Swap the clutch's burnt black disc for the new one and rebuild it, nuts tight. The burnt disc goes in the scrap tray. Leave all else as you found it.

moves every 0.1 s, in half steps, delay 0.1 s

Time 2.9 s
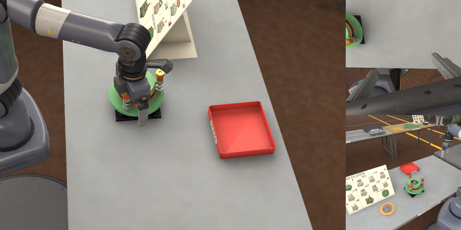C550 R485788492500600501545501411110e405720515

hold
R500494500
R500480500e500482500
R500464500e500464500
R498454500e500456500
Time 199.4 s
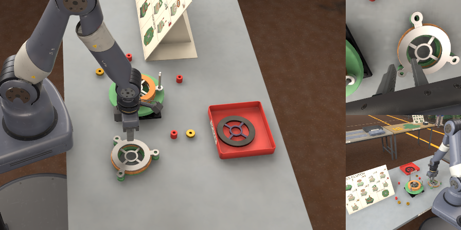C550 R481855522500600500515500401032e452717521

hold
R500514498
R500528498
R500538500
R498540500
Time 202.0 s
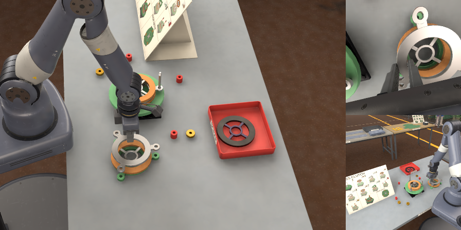C550 R481858522500600501515501401020e455719521

R500458502
R498434506
R499418516
R499410528
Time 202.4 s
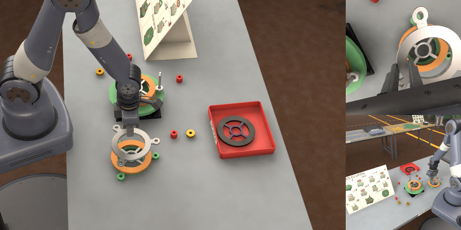C550 R481845524500600500515500401020e441712522

R500416544
R501428558
R502442572
R502456584500500500500
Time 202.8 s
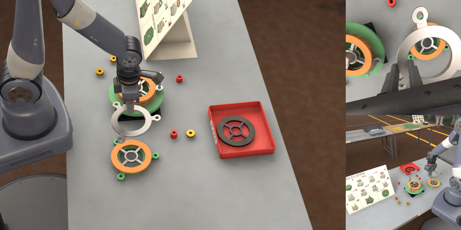C550 R481831534500600499515499401020e426708525

R503472594
R504482604
R502492608500502500500
R502500610
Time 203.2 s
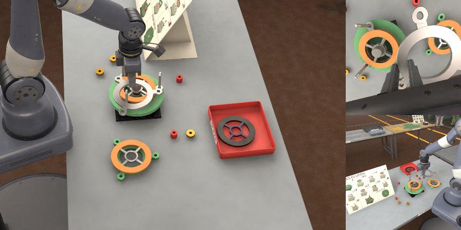C550 R481826555500600499515499401020e427708531

R502508604
R501516588
R501520564
R502524542
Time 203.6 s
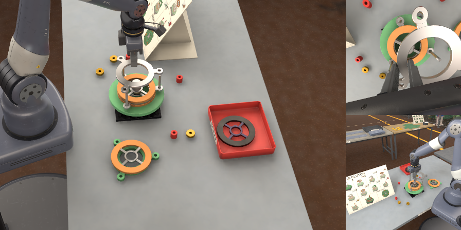C550 R481828576500600499514499401020e433712540

R501524524
R499518510
R498508502
R500500498
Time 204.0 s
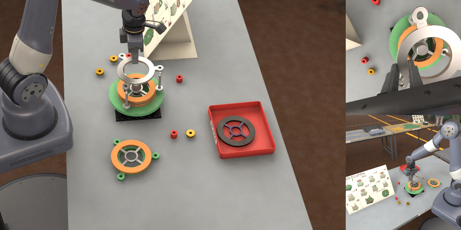C550 R481833580500600499514499401020e436713544

hold
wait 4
R500496496
hold
hold
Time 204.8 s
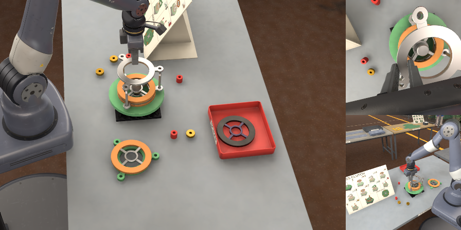C550 R482833580500600500514500401020e436713544

hold
R500498498
R500504496
R500506496
R498504496
R498504498
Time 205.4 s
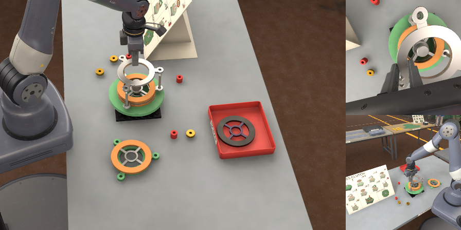C550 R482835580500600500514500401020e437714544

R500504498
R500504498
R500504498
hold
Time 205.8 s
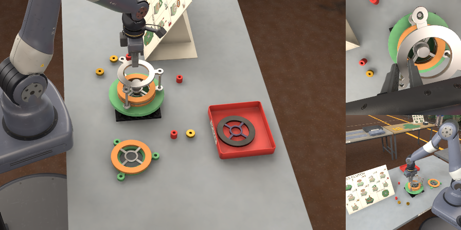C550 R482836580500600500514500401020e438715545

R498498498
hold
hold
R498508498
R498522498
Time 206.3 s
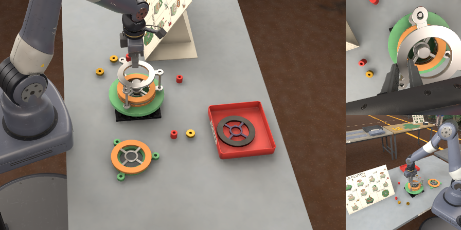C550 R482837580500600500514499401020e439715546

R498536498
R498546498
R498546498
R498536498
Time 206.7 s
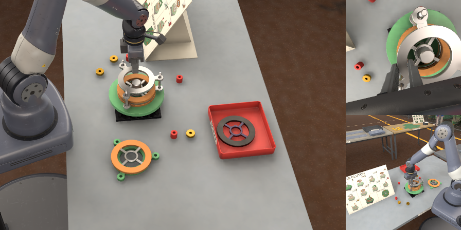C550 R482846580500600499514499401020e445719550

R498522498
R498512498
R498504498
hold
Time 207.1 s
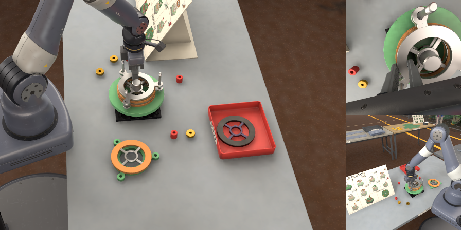C550 R482851580500600499514499401020e447721552

hold
R498500498502500500511
hold
hold
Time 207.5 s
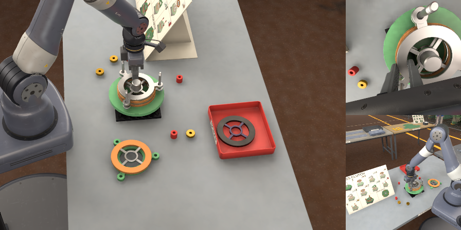C550 R482851580500600500514500401029e447721552

hold
R500492498
R500480498
R500460498
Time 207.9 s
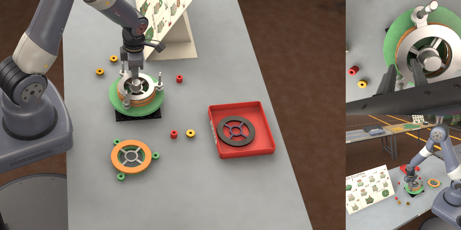C550 R482850580500600500514500401031e446720551

R500434498
R500412496500500500521
R500400494
R499402486
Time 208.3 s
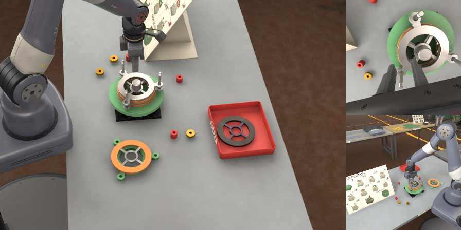C550 R482834580500600500514500401040e435713543

R499412472
R499430450
R500456426
R501484408
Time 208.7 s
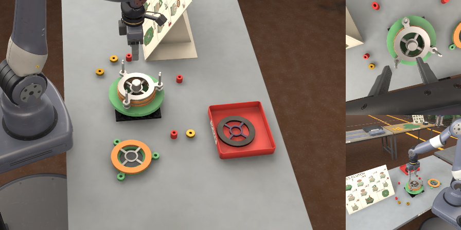C550 R481817572500600500514500401052e424708532

R501510400
R502528396
R500542396498498500500
R501550402
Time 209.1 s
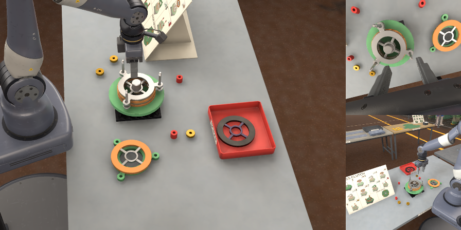C550 R482820550500600501514501401052e422707526

R501554404
R501558404
R501562408
R501568414
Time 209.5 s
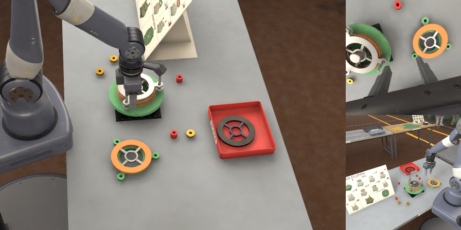C550 R482832529500600501515501401052e430709522

R502574416
R500576430498498500500
R499578448
R500566466
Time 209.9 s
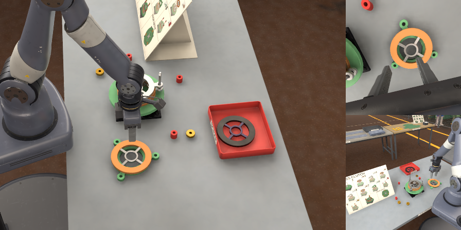C550 R482848513500600500515501401052e447715516

R499548482
R500526494
hold
hold
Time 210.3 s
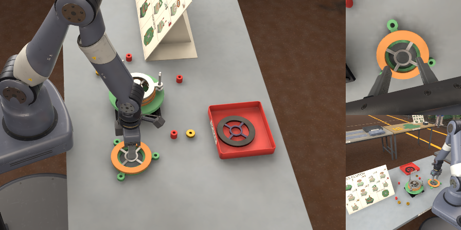C550 R482857509500600500515500401052e454719513

hold
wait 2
R500500502
hold
hold
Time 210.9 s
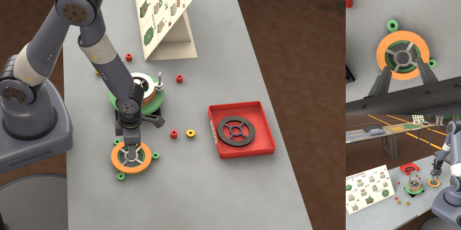C550 R482857509500600500515500401052e454719514

hold
R500514500500502500500
R500530502
R502540502500502500500
R500542500
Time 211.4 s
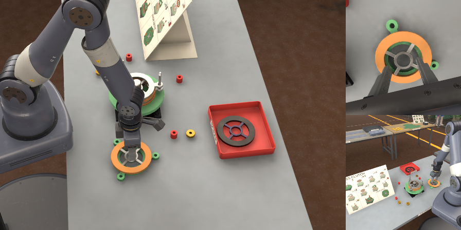C550 R483863510500600500514500401052e460723513

R500532500
R500520500
R500508500
R498502500500502500500
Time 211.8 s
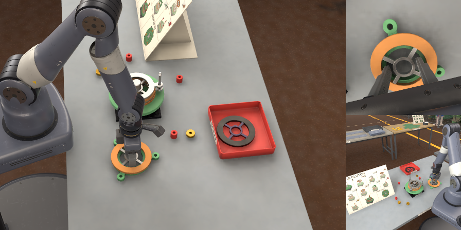C550 R483868510500600500514500401052e465727512

hold
R500500500500500500460
R500500500500500500460
R500498500500500500460
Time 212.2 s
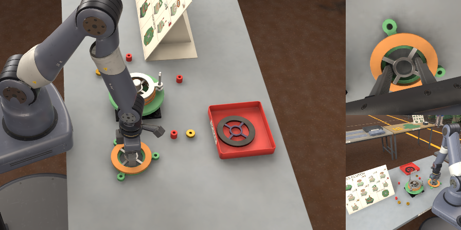C550 R483868510500600500513500401043e465727512

R498498500500500500490
R498498500500500500490
R500498500500500500490
R500492498
R500478498
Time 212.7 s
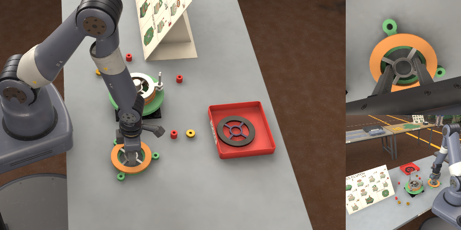C550 R483867510500600499513500401043e465726512

R498468500
R498466500
R498472500
hold
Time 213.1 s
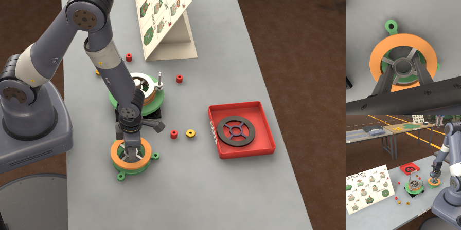C550 R483861510500600500513500401043e458722513

hold
hold
R500486500
R500472500
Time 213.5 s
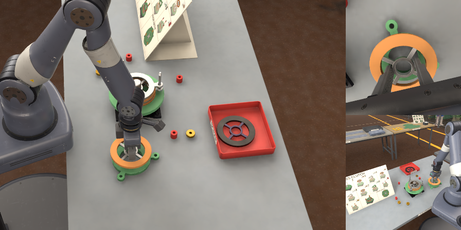C550 R483860510500600500513500401043e457721513

R498450504
R499430510
R499414520
R500404532
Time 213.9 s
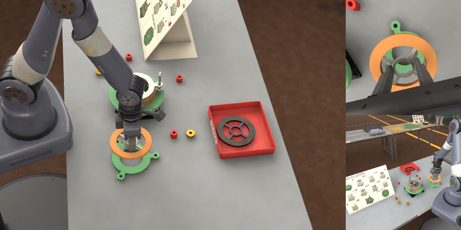C550 R483843513500600500513500401043e442713517

R501410548
R501418560
R502428574502498500500
R502442584
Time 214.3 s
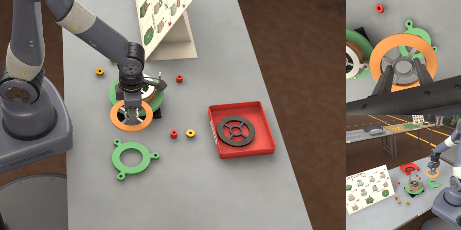C550 R483828525500600500514500401043e425707522

R503452594
R503462600
R501474602
R501486602
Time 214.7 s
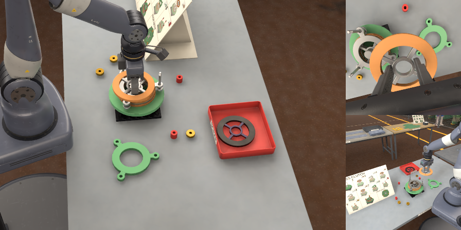C550 R483819546500600499514499401043e421707526

R503504594502498500500
R502522584
R502546566
R501566548
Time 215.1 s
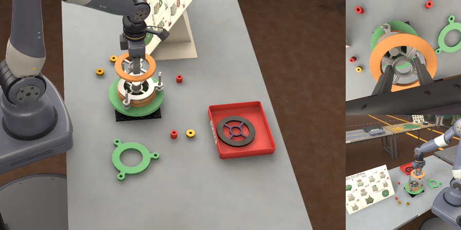C550 R483824564500600500515500401043e429709533

R501574528
R501572512
R500556502
R500542500
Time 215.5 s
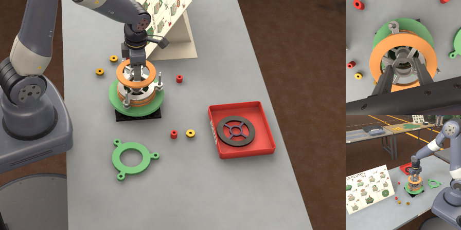C550 R484838568500600500515500401043e439714540

R500526500
R498514498
R498504498
hold
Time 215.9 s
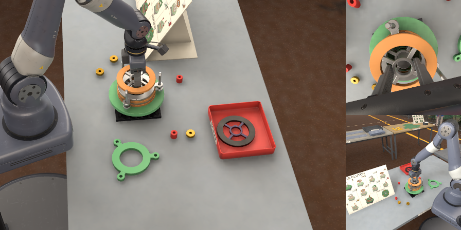C550 R484842568500600500515500401043e442715542

hold
R500500498
R500504498
R500506498
R500508498
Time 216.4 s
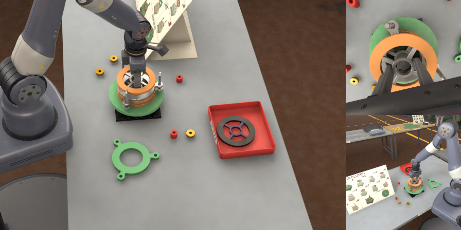C550 R484844568500600500515500401043e443716542

R500508498
R498508498
R498508500
R500508500
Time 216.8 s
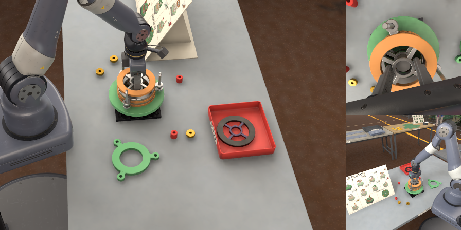C550 R484846568500600500515500401043e444716543

R498510498
R498510498
R498508500
R498508500
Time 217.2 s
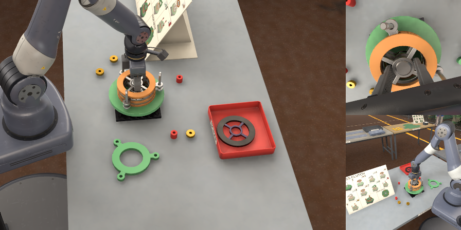C550 R484848568500600500515500401043e446718544

R498508498
hold
hold
R498500500500500500510
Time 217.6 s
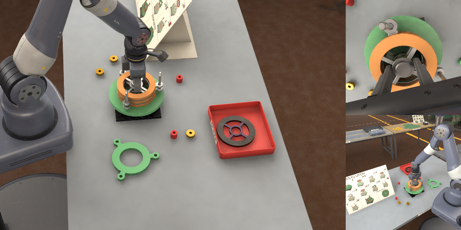C550 R484849568500600500515500401043e447718545

hold
hold
R500500498
R500498498
R500488498
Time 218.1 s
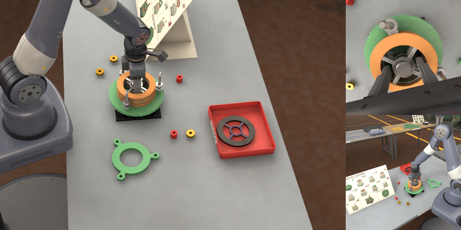C550 R484850568500600500515500401053e447718545

R500472498
R500446498
R500424498500500500483
R500408496
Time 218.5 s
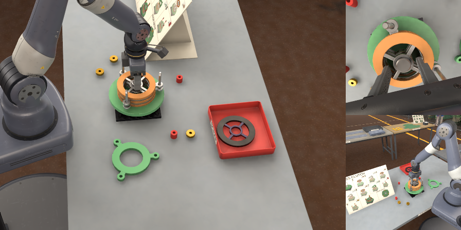C550 R484841568500600500515500401053e439714540

R500396492
R497402478
R496420464
R497448446
